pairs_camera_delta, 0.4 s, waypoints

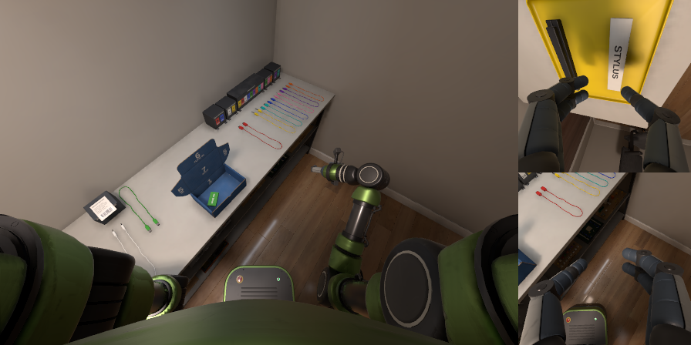R 270 -22 774, 0 -17 98, 100 -3 -1, 50, tips 0 -34 146, 12 33 147, -12 33 146. L -624 496 677, -32 53 79, 70 69 -18, 46, tips 0 33 145, 12 -31 146, -12 -31 147. Base. Head 0 58. Camera 1739, 0 -53 -85

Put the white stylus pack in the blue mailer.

R: position x=-1 y=+0 z=+0 grip=+1 thumb thumb_x=+0 thumb_y=+0 thumb_z=+0 index index_x=+0 index_y=+0 index_z=+0 middle middle_x=+0 middle_y=+1 middle_z=+0 | L: position x=+4 y=+46 z=+68 rotation rx=+1.0 ry=+8.6 rz=-8.6 grip=-1 thumb thumb_x=+0 thumb_y=+0 thumb_z=+0 index index_x=+0 index_y=+0 index_z=+0 middle middle_x=+0 middle_y=+0 middle_z=+0 | base forward=+0 left=+0 turn_left=+0.0 | head pan=+0.1 tilt=-0.1
